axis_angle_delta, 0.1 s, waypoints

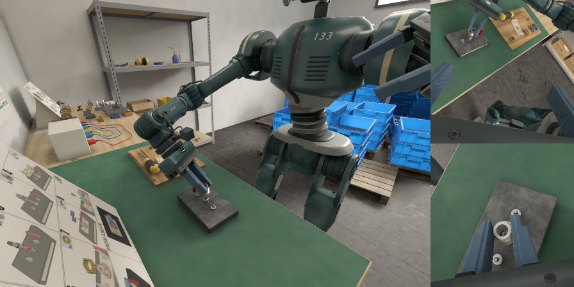R 484 -12 75, -35 55 -76, 85 53 -1, 20. L 284 230 350, 34 -77 -55, -75 -57 34, 110. Base. Camera 716 337 388, -56 -72 -42, -78 63 -3

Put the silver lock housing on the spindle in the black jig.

right position: 0.0 0.0 -1.3; rotation: 0.07 -0.02 1.00 0.5; gripper: 0.0
left position: 0.0 0.0 0.0
base: 0.0 0.0 0.0
